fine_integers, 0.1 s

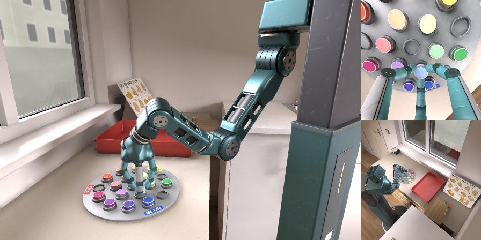R 169 489 861, 0 0 -100, -80 -60 0, 24, tips 0 -20 152, 18 10 153, -18 10 152. Base. Camera -394 735 1239, 79 -55 -27, -58 -82 -1
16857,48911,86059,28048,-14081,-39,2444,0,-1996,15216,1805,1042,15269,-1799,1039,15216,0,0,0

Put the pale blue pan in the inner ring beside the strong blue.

16910,48901,85124,28098,-14110,54,971,0,-907,14692,267,178,14504,-392,192,14480,5,-1,-4
